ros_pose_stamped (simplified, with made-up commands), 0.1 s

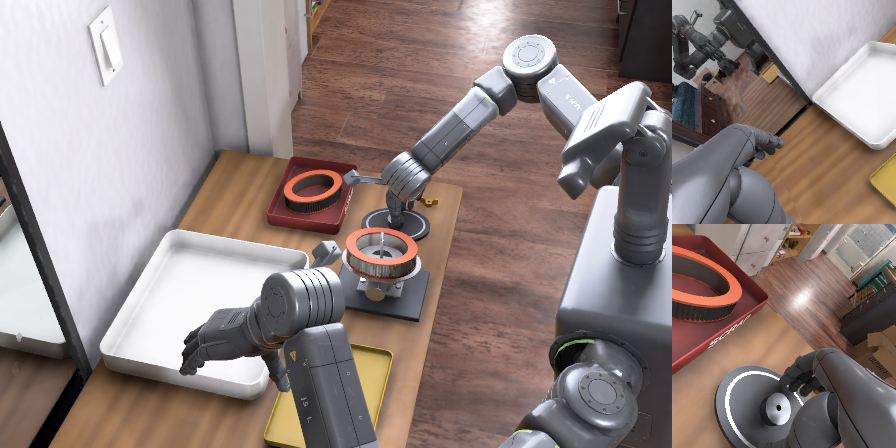R 501 -307 29, 0 0 -100, 33 -95 0, 63, tips 15 4 124, 20 82 125, 4 84 125, -12 85 122, -28 96 106. L 474 334 314, 0 0 -100, -100 0 0, 96, tips 15 12 123, 21 -106 124, 4 -106 125, -13 -107 122, -28 -104 102. Base. Camera 94 845 1153, 31 -66 -68, -91 -42 -1
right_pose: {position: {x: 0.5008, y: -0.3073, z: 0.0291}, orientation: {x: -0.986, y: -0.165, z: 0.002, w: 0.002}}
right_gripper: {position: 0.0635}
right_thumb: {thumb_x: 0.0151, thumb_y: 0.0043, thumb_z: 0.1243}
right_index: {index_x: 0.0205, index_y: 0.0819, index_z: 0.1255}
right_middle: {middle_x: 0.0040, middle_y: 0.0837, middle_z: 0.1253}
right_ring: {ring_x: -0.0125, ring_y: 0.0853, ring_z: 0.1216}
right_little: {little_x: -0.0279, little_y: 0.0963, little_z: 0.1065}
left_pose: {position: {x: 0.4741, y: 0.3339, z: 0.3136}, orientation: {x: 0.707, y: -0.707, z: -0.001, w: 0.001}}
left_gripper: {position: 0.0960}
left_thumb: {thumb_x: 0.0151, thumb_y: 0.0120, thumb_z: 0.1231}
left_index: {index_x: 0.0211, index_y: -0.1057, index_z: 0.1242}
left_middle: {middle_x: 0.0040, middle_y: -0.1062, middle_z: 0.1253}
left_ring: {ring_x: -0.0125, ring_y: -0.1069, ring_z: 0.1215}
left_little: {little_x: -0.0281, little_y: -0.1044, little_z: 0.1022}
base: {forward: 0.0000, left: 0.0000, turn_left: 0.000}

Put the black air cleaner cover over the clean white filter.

right_pose: {position: {x: 0.5017, y: -0.3079, z: 0.0258}, orientation: {x: -0.986, y: -0.165, z: 0.001, w: 0.002}}
right_gripper: {position: 0.0423}
right_thumb: {thumb_x: 0.0151, thumb_y: 0.0163, thumb_z: 0.1243}
right_index: {index_x: 0.0215, index_y: 0.0699, index_z: 0.1255}
right_middle: {middle_x: 0.0040, middle_y: 0.0717, middle_z: 0.1253}
right_ring: {ring_x: -0.0125, ring_y: 0.0733, ring_z: 0.1216}
right_little: {little_x: -0.0279, little_y: 0.0873, little_z: 0.1095}
left_pose: {position: {x: 0.4743, y: 0.3338, z: 0.3139}, orientation: {x: 0.707, y: -0.707, z: -0.001, w: 0.001}}
base: {forward: 0.0001, left: 0.0000, turn_left: 0.000}
